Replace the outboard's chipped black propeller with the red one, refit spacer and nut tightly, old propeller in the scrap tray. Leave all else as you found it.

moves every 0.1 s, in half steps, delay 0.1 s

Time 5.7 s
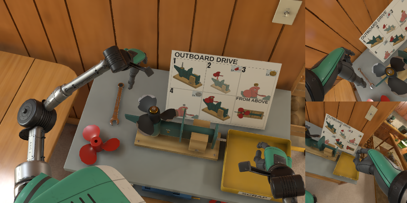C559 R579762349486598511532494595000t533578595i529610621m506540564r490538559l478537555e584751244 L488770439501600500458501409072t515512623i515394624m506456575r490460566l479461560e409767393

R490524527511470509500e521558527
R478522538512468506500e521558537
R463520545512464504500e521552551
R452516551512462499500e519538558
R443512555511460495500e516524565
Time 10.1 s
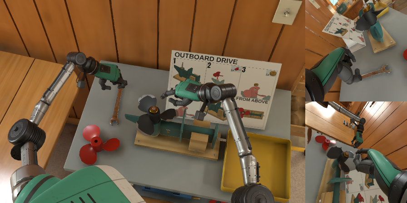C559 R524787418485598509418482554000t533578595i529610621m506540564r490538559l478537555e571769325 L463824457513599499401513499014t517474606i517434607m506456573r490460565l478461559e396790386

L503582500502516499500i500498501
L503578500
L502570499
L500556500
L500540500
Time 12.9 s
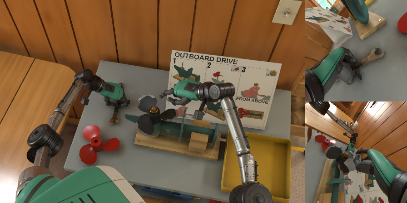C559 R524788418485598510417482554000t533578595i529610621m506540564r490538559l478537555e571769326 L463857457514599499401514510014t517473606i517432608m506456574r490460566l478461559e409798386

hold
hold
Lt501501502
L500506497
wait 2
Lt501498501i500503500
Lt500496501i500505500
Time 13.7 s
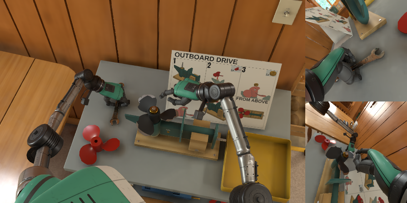C559 R524788418485598510417482554000t533578595i529610621m506540564r490538559l478537555e571769326 L463857457513599499401514510014t517473606i517432608m506456574r490460566l478461559e409799386

Li500505500
L502508499t500500501i500505500
Lt501502500i501505500
L502506499i501505500
Li501505500
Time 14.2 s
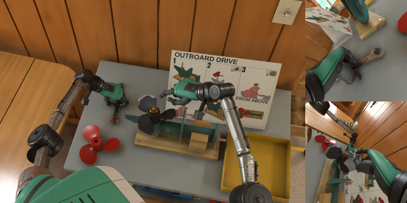C559 R524788418485598510417482554000t533578595i529610621m506540564r490538559l478537555e571769326 L463857457513599499401514510009t517472605i518440608m506456574r490460566l478461559e409799386

Lt500501501i500505500
Lt500500501i500501499
Lt500497500i500502498m500500499r500500499
L499508498t501495499i501504497m500500497r500500497l501499498
hold
Lt500498500m500500497r500500497l501499497
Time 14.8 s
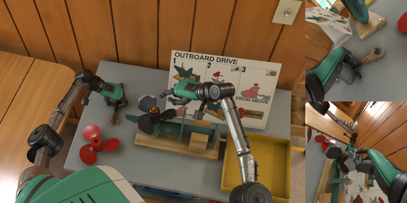C559 R524788418485598510417482554000t533578595i529610621m506540564r490538559l478537555e571769326 L463857457514599499401514510006t517470605i518442608m506456572r490460564l479461558e409799386

L502506499t500500501i501504498m500500497r500500497
Lt500501500m500500497l500500498
hold
Lm500500498r500499498l500499499
hold
L500502497
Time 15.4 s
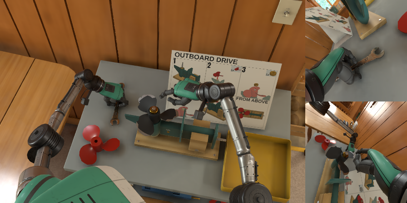C559 R524788418485598510417482554000t533578595i529610621m506540564r490538559l478537555e571769326 L463857457514599499401514510006t518471605i519442608m506456568r490459560l479460555e409798386

L499498498499500498500
L497494500499500491500
L497490500500500486500t500498499
L497490500499500488500t500496499i500505498
L500490500r500499499l500500499
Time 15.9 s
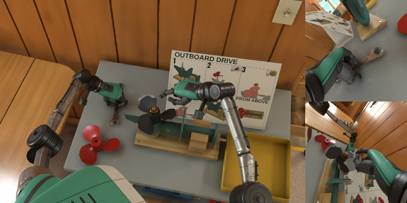C559 R524788419485598510417482554000t533578595i529610621m506540564r490538559l478537555e571769326 L463856457520598498402520510006t518471606i519443608m506456567r490459560l479459554e408799385

L502492499t500495498i501507497m500500499
Li502508496m500499498r500499498l500500498
Lt499496497i502510494m500499498
Lm500499498r500499498l500499498
L500496500
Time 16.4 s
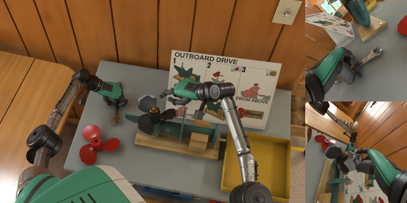C559 R524788419485598510417482554000t533578595i529610621m506540564r490538559l478537555e571769326 L463855457521598498403521510005t519468606i518441610m506455565r490458558l478459552e408799385

R501502502 L498480501
R501504504 L498460501500498500500
L498446501i502509494m500500499r499499499
L497440500
L500426500500498500500
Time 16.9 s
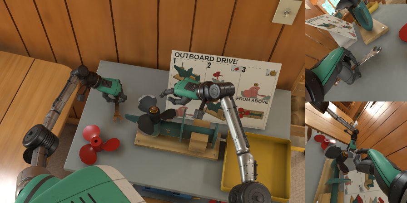C559 R524788419485598510417482554000t533578595i529610621m506540564r490538559l478537555e570769326 L463847457521598498403521509004t519467605i518442610m506455564r490457556l478458551e405798385

L500414500500492500500
L500408497500482500500
L502410496500470500500e443482489
L505412494499464498500
L513412491500462497500t498499500i502510494m500500499
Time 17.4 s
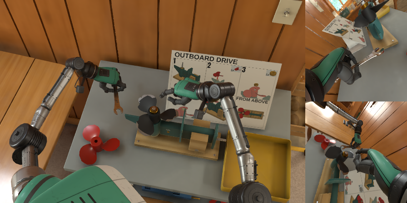C559 R524788419485598510417482554000t533578595i529610621m506540564r490538559l478537555e570769326 L463825457520598502402520494004t518467605i518441610m506455563r490457556l478458551e395794384

L522414487500462497500
L530416484499462498500
L538422478499462498500
L546428475502462499500
L551440469502464499500
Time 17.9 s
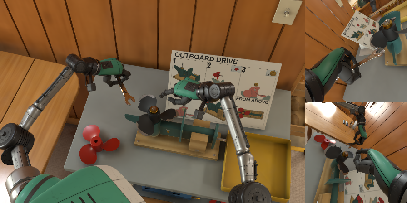C559 R524788419485598510417482554000t533578595i529610621m506540564r490538559l478537555e570769326 L471804453520598509410522462004t518467606i518442610m507455562r490457556l478458551e386789382

L555452467499468498500
L549480466499480498500
L541502469
L530514474500498500500e506502501
L521514481
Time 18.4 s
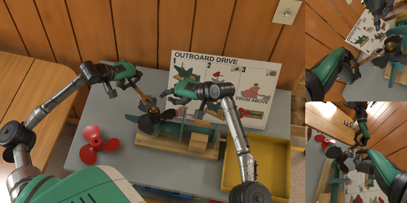C559 R524788419485598510417482554000t533578595i529610621m506540564r490538559l478537555e570769326 L483798445519597513419523446004t518467606i518442610m507455562r490457556l478458551e388788384

L509506491
L505504494
hold
hold
hold
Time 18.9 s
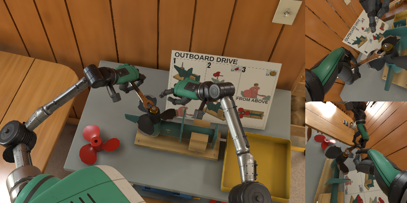C559 R524788419485598510417482554000t533578595i529610621m506540564r490538559l478537555e570769326 L485799444519597513419523446004t517467606i518442610m507455562r490457556l478458551e388788384

hold
L496498501500502490500i502511493
L492498503500502483500
L492498503501504477500
L495496503501504477500
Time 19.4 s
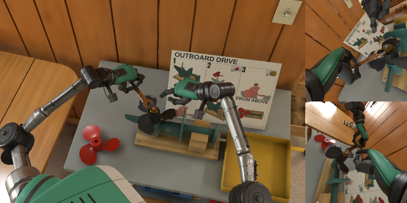C559 R524788419485598510417482554000t533578595i529610621m506540564r490538559l478537555e570769326 L484799444527596512420529447004t517468606i518442610m507455562r490457556l478458551e386789382

L498496501502504482500
L498496501501502487500
L499498498
hold
hold
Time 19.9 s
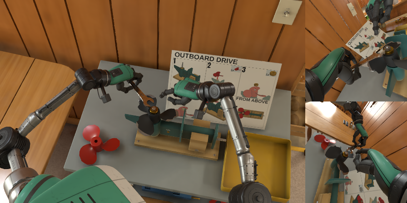C559 R524788419485598510417482554000t533578595i529610621m506540564r490538559l478537555e570769326 L484799445538592512423539449004t517468606i518442610m507455562r490457556l478458551e383791379

hold
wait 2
L500498497499504498500
L504500495498508497500
L504502495498508497500
L505502494
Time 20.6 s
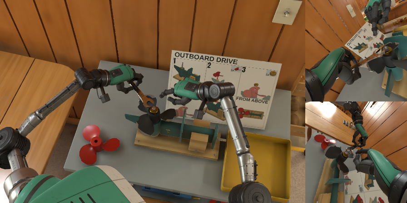C559 R524788419485598510417482554000t533578595i529610621m506540564r490538559l478537555e570769326 L485799444540591510422539451004t517468606i518442610m507455562r490457556l478458551e383791379

L505502494
L505504494
L504504495502500496500
L502502496504500495500
L500500497502500499500
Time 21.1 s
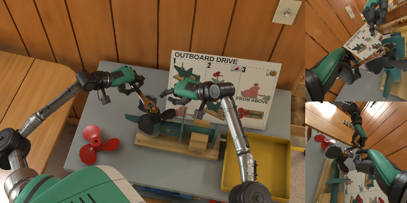C559 R524788419485598510417482554000t533578595i529610621m506540564r490538559l478537555e570769326 L486800443542590510422541452004t517468606i518442610m507455562r490457556l478458551e383792379

L502498496496500505500
L505498497494500509500t498498499i503511492
L503498498494500509500
L505500497498500501500
L503498493504500495500
